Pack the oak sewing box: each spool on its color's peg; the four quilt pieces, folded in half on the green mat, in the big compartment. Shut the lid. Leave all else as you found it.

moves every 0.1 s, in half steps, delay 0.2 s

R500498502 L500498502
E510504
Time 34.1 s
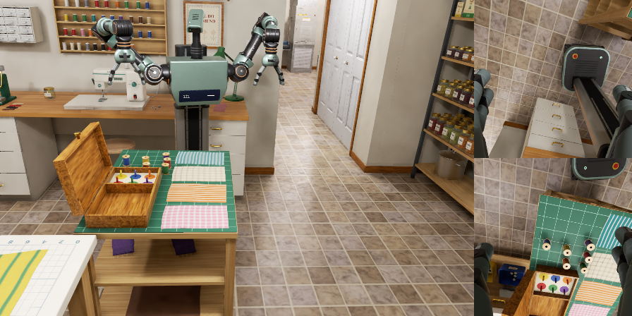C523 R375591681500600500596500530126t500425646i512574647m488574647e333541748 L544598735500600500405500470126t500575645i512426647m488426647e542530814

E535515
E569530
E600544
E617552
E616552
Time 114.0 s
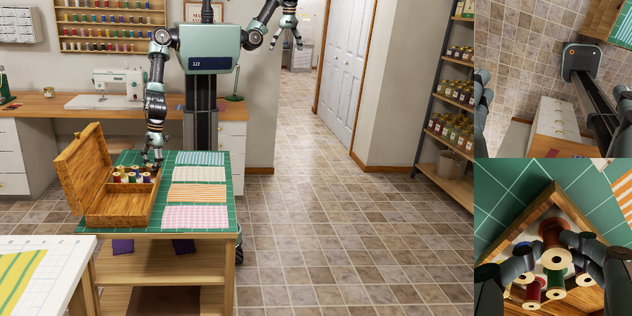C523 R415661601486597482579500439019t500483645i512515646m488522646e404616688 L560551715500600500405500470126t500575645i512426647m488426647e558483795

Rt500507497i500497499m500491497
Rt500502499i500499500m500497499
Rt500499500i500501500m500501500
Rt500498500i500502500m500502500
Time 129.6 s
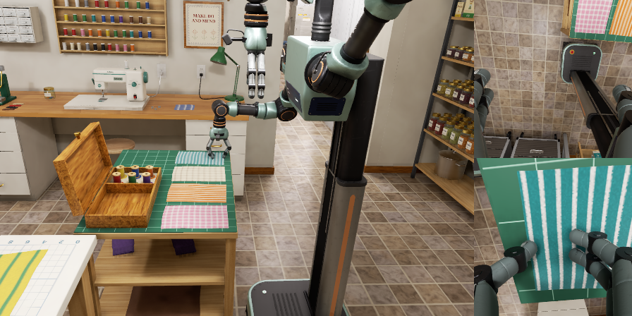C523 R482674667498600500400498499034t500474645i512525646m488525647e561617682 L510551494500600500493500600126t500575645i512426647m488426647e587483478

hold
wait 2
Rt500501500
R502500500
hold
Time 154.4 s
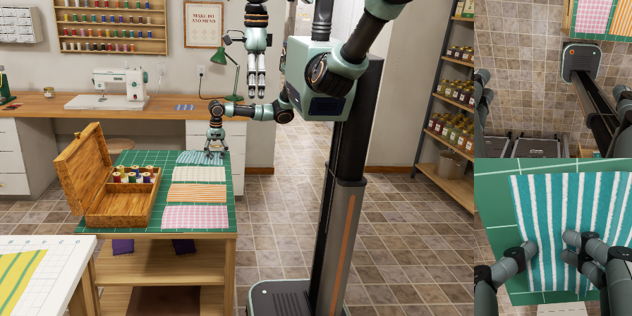C523 R479674666499600500400499499020t500477644i512515645m488513645e557619678 L510551494500600500493500600126t500575645i512426647m488426647e587483478

Rt500508498i500491498m500492498
hold
Rt500507498i500493498m500493498
Rt500508497i500492497m500492497
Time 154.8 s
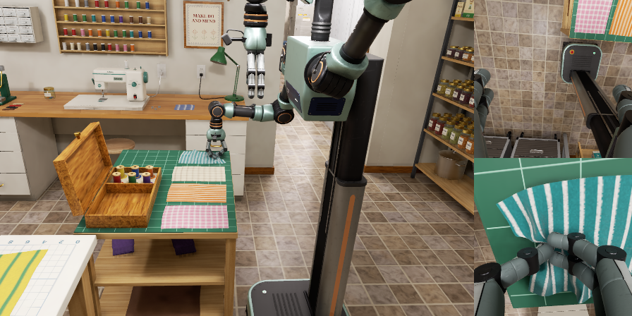C523 R479675666500600500400500499000t500491640i512502642m488503642e558619678 L510551494500600500493500600126t500575645i512426647m488426647e587483478

Rt500509497i500492497m500491497
R502498500
R502494498t500510496i500491497m500491496
R502488500i500490496m500490495
R502482500t500511495
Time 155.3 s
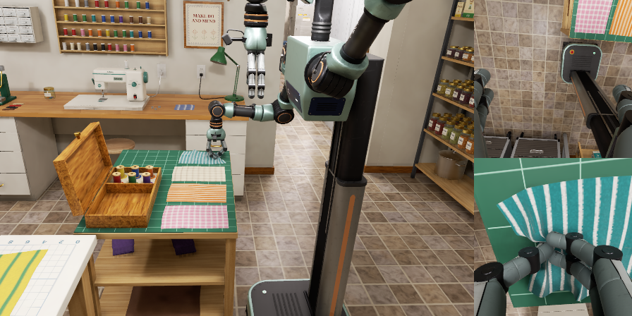C523 R479675666500600500400500499000t500492641i512501643m488502643e558619678 L510551494500600500493500600126t500575645i512426647m488426647e587483478

R500476500
R498472500i500490496m500489496
R494472500
R492474499t500512494i500490495m500489495
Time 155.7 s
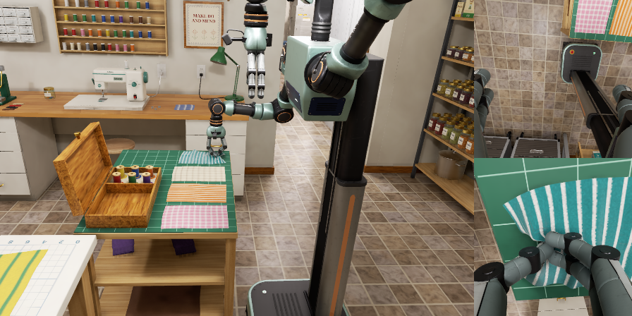C523 R479671666500600500400500499000t500492642i512500643m488501644e557618679 L510551494500600500493500600126t500575645i512426647m488426647e587483478

R492476501t500513494i500490495m500489494
R492478501
R494484500
R498490500i500489495
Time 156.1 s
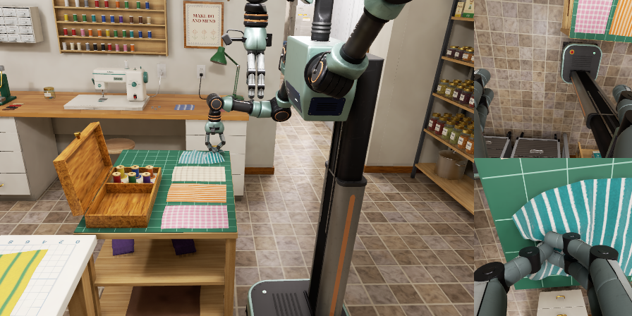C523 R477666666500600500400500499000t500492642i512499644m488501644e555617681 L510551494500600500493500600126t500575645i512426647m488426647e587483478

R500494500m500488494
hold
Rt500514493
hold
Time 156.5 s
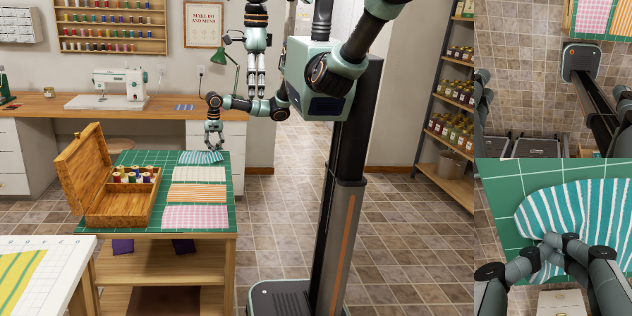C523 R476664666500600500400500499000t500492642i512499644m488501644e553617681 L510551494500600500493500600126t500575645i512426647m488426647e587483478

Ri500489494
hold
hold
R504500500
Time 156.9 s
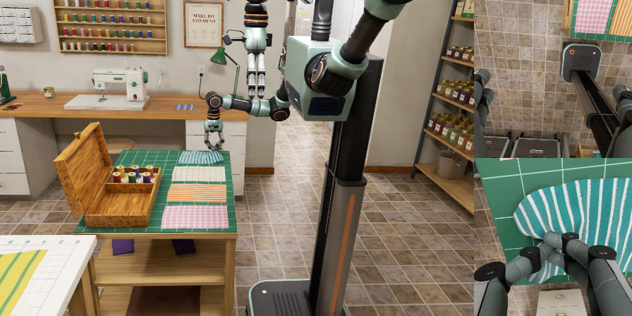C523 R476664666500600500400500499000t500492642i512499644m488501645e553617681 L510551494500600500493500600126t500575645i512426647m488426647e587483478

R506502500
R508506499
R512512499
R518516499
R520520501
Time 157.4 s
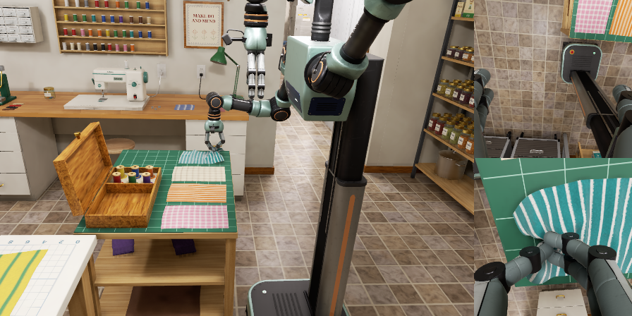C523 R477665666500600500400500499000t500492642i512499644m488501645e554617681 L510551494500600500493500600126t500575645i512426647m488426647e587483478

R518520501
R516522501
R510522501
R504522500
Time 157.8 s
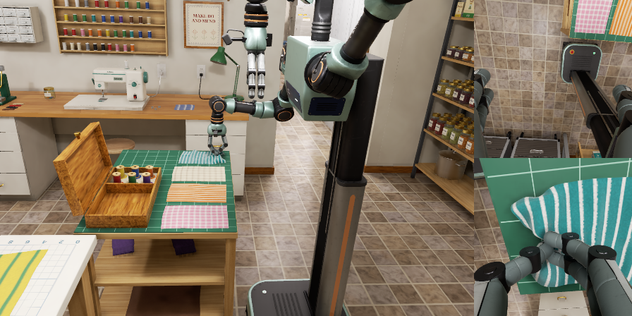C523 R480670666500600500400500499000t500492642i512499644m488501645e558617681 L510551494500600500493500600126t500575645i512426647m488426647e587483478

R500516498
R498510498
R500506500
hold
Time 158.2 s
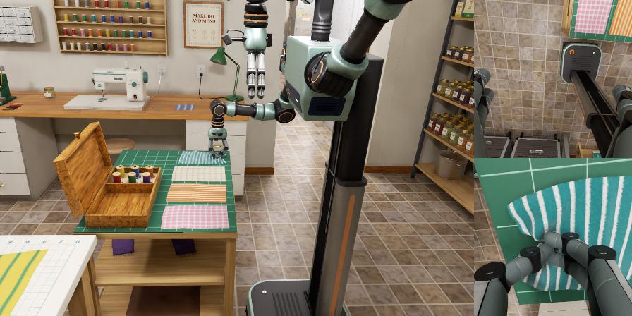C523 R481674666500600500400500499000t500492642i512499644m488501645e559618680 L510551494500600500493500600126t500575645i512426647m488426647e587483478

hold
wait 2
Rt500510495i500494496m500492496
Rt500496500i500510500m500508500
Rt500481503i500524502m500521502
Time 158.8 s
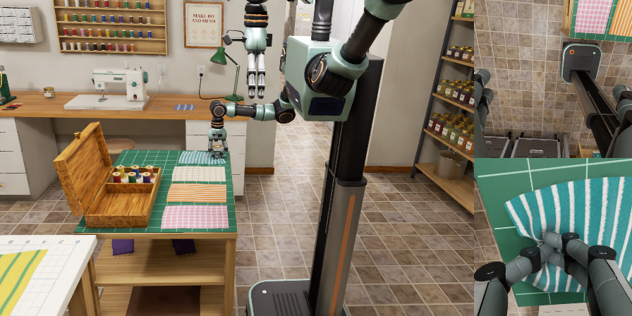C523 R480674666500600500400500499000t500492642i512499644m488501645e559619679 L510551494500600500493500600126t500575645i512426647m488426647e587483478

Rt500476503i500529502m500527502
Rt500480503i500524502m500525502
Rt500486501i500519501m500522501
Rt500491501i500514501m500517500
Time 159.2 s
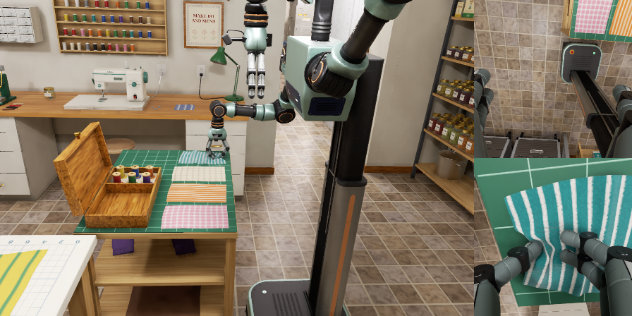C523 R481674666500600500400500499027t500475644i512520646m488518646e559619679 L510551494500600500493500600126t500575645i512426647m488426647e587483478

Ri500510501m500513500
Rt500500501i500508500m500509500
Rt500503500i500507501
Rt500504500m500502501
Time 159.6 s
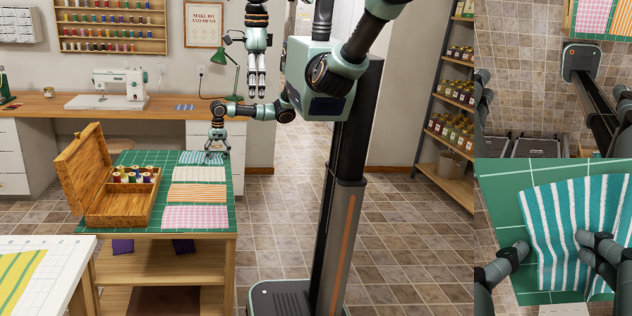C523 R481674666500600500400500499052t500465646i512532646m488536646e559619679 L510551494500600500493500600126t500575645i512426647m488426647e587483478

Ri500503501m500496501
Rt500504500i500502501m500493501
R500498500t500505500i500498501m500495501
R502492500i500496500m500490500
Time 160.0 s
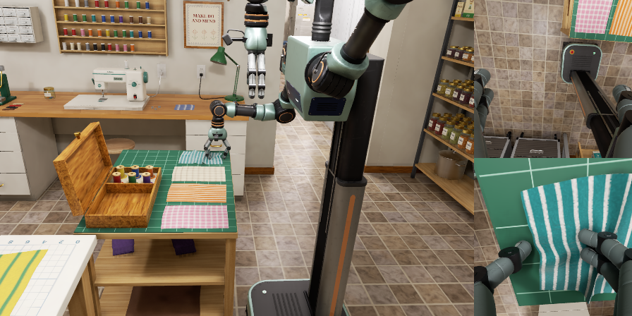C523 R481674666500600500400500499051t500468646i512535646m488538646e559619679 L510551494500600500493500600126t500575645i512426647m488426647e587483478

R502478500t500502500i500495500m500495500
R502458500i500495500m500494500
R502442500t500502500i500499500m500499500
R502436500t500500499i500497500m500497500
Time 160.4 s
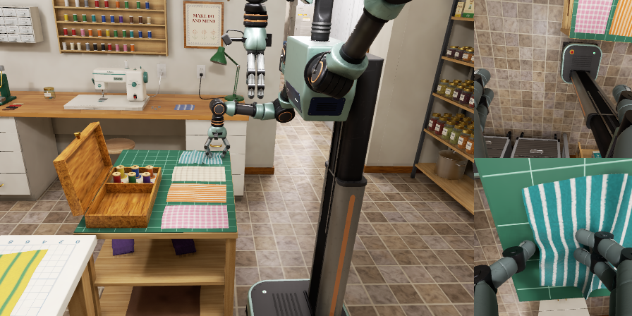C523 R480671666500600500400500499042t500472646i512531647m488530647e559618680 L510551494500600500493500600126t500575645i512426647m488426647e587483478

R502442500i500497500
R502456500t500499500
R502474500
hold
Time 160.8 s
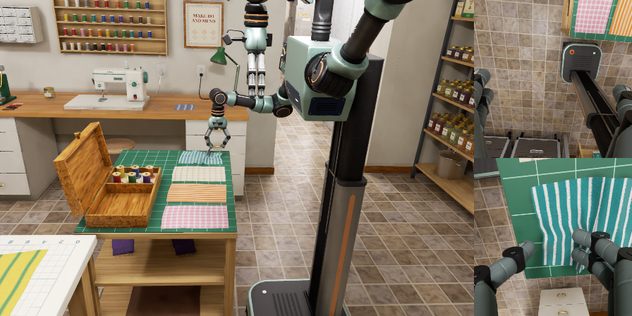C523 R481659666500600500400500499038t500472645i512528647m488528647e557614686 L510551494500600500493500600126t500575645i512426647m488426647e587483478

hold
hold
B499499500
R500498500 B497494500
B493486500
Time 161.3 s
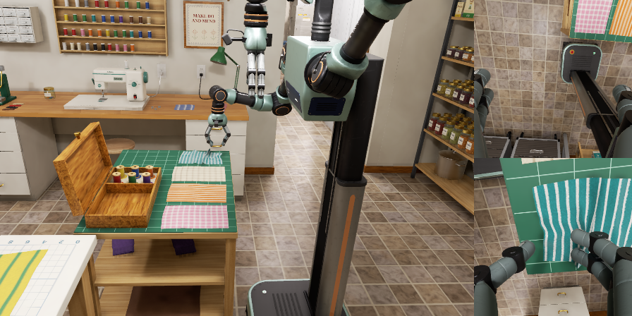C523 R481657666500600500400500499038t500472646i512527647m488527647e556613688 L510551494500600500493500600126t500575645i512426647m488426647e587483478

B488477499
B484469499
B480461499
B476453499
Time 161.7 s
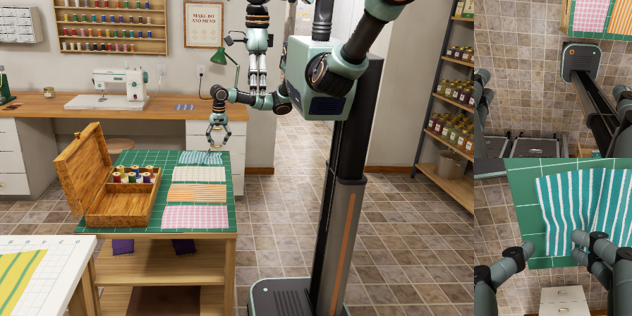C523 R482657670500600501400500499038t500472646i512527647m488527647e558613694 L511551498500600501493499600126t500575645i512426647m488426647e590483483

B473447498
B471443498
B469440499
B468439499
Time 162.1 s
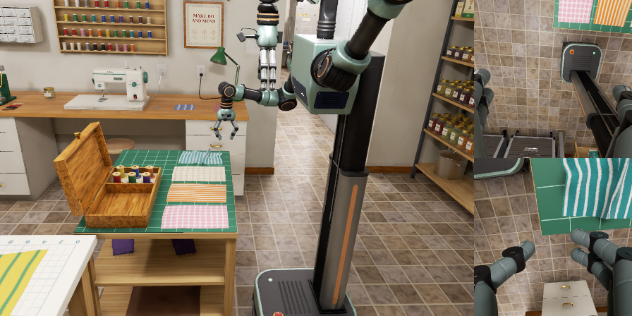C523 R491657691500600500400500500038t500472646i512527647m488527647e567612713 L520551519500600500493500600126t500575645i512426647m488426647e598483503

B467437498
B468438498
B469440498
B471443499
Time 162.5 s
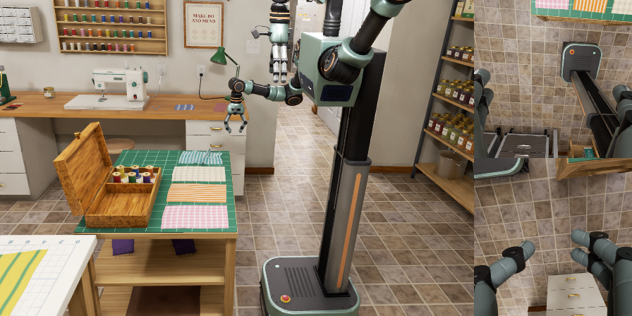C523 R503657719500600500400500500038t500472646i512527647m488527647e579613740 L531551547500600500494500600126t500575645i512426647m488426647e609483529

B473448499
B476454499
B479460498
B483466499
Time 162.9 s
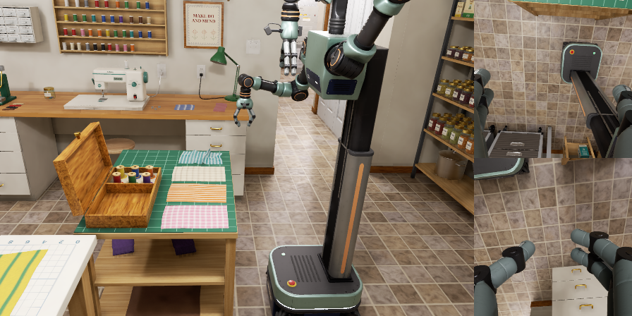C523 R515657745500600500400500501038t500472646i512527647m488527647e590613765 L542550573500600500494500600126t500575645i512426647m488426647e619483555

B487474499
B492484500
B496493500
hold
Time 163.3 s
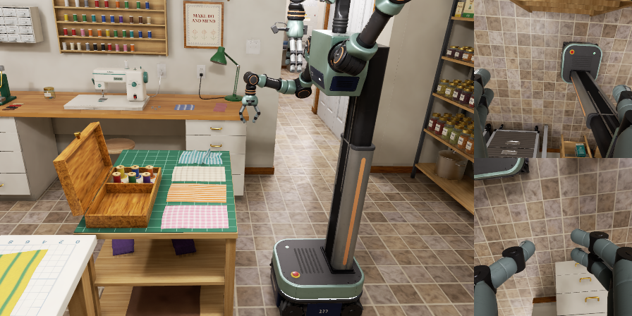C523 R522657760500600500400500501038t500472646i512527647m488527647e597613781 L549550588500600500494500600126t500575645i512426647m488426647e626483570

hold
hold
hold
hold
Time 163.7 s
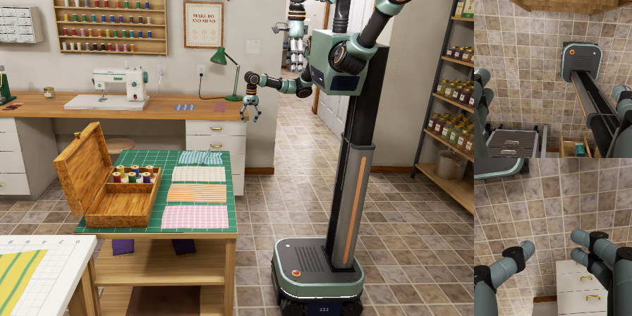C523 R523657761500600500400500501038t500472646i512527647m488527647e598613782 L549551589500600500495500600126t500575645i512426647m488426647e626483571

hold
hold
hold
hold
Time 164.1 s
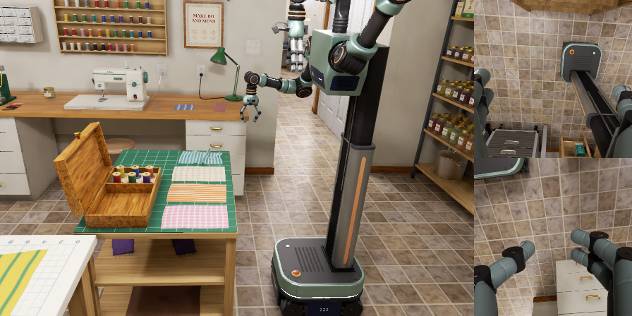C523 R523657762500600500400500501038t500472646i512527647m488527647e598613782 L550551590500600500494500600126t500575645i512426647m488426647e627483572

R502498498
R502500500 L504500500
R502510502e500510500 L504508502e500510500
R502524500e500524500 L504522500e500524502
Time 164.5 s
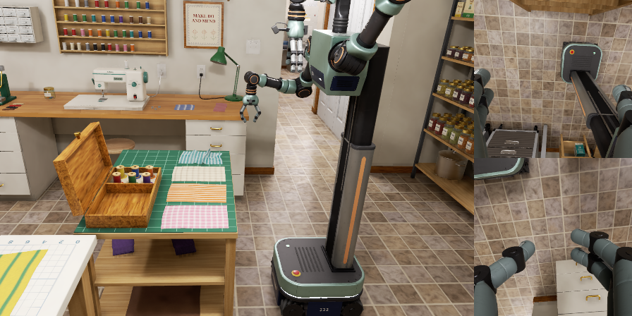C523 R523657762500600500400500501038t500472646i512527647m488527647e598613782 L549551589500600500494500600126t500575645i512426647m488426647e626483572

R502536500e500538500 L502538500e498538500
R502546500e502546496 L502548500e498546494
R502550500e502546496 L502550500e498546492
R502546500e502546496 L504546498e498546496
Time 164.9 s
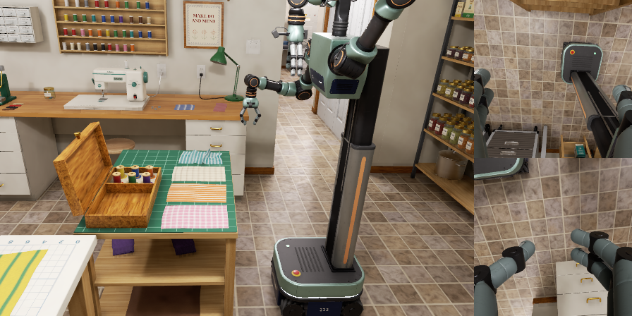C523 R523662762500600500400500501038t500472646i512527647m488527647e598617782 L549556590500600500495500600126t500575645i512426647m488426647e626488571

R502538500e500542500 L504540498e500542500
R502538500e500542502 L504538500e500540502
R502542500e500544500 L502542500e498542500
R502540500e500542500 L502540500e500540502
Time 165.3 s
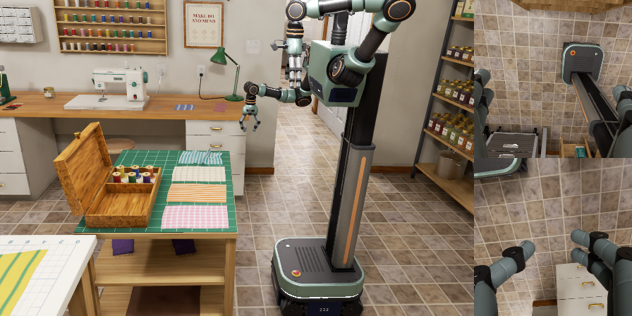C523 R523672762500600500400500501038t500472646i512527647m488527647e599627782 L549566589500600500494500600126t500575645i512426647m488426647e626497570

R502540500e500542500 L502542500e500542502
R502540500e500542500 L502540500e500542502
R502540500e500542500 L504540500e500542500
R502536500e500540502 L504536500e502540502
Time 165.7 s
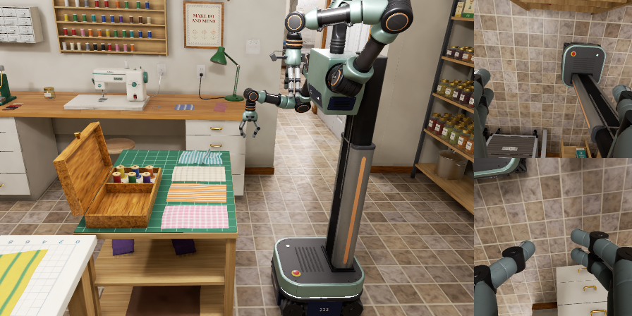C523 R523681762500600500400500501038t500472646i512527647m488527647e599636781 L549575589500600500494500600126t500575645i512426647m488426647e626506571

R502526500e496536506 L502526500e503534510
R502512500e496522506 L502512500e501520510
hold
hold
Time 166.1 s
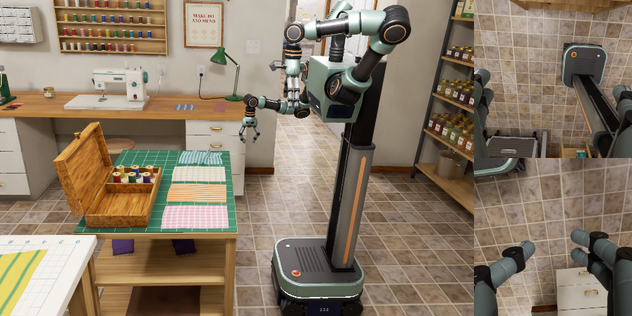C523 R523689762500600500400500501038t500472646i512527647m488527647e599644782 L549583589500600500495500600126t500575645i512426647m488426647e626515571

hold
hold
hold
L502500500
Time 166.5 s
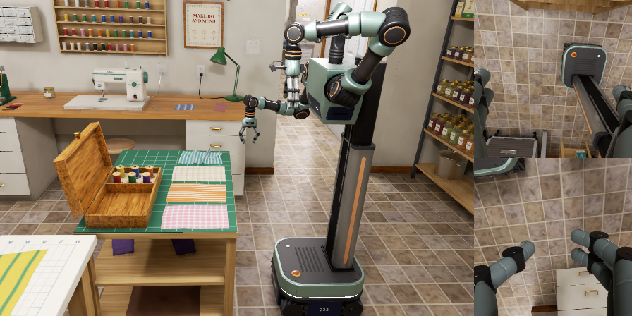C523 R523689762500600500400500501038t500472646i512527647m488527647e598645783 L549583590500600500494500600126t500575645i512426647m488426647e627515572

L502500502502500500500
L500502504504502502500
L496502506506502502500
L494504508508504504500
L489506511512504505500
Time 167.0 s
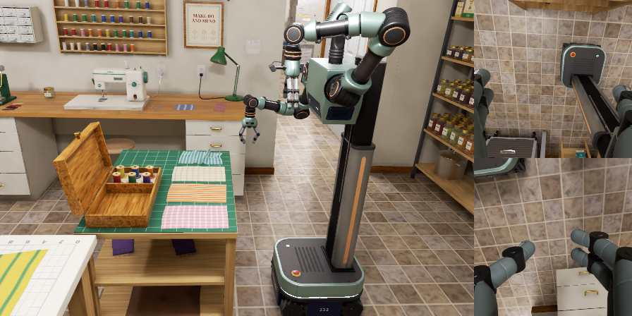C523 R523690762500600500400500501038t500472646i512527647m488527647e598645783 L549583590500600502495498600126t500575645i512426647m488426647e626516571

L489506515514506505500
L487506517516506507500
L485506521518506509500
L483506523520506509500
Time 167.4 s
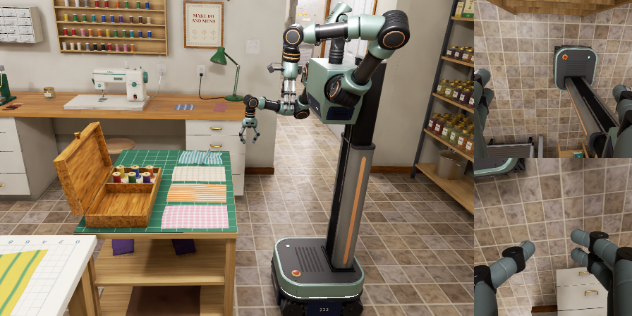C523 R523690762500600500400500501038t500472646i512527647m488527647e598645783 L547585593497600509498491600126t500575645i512426647m488426647e625518568

L481504525522506509500
L478504527524508509500
L476502531525508511500
L476500533527506512500
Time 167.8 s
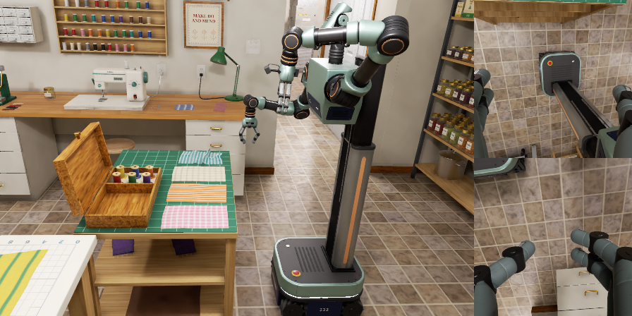C523 R523689762500600500400500501038t500472646i512527647m488527647e598645783 L542586598492597523504477597126t500575645i512426647m488426647e623522562

L476498533529506514500
L474496535531506514500
L472494534533506514500
L470490534535504516500
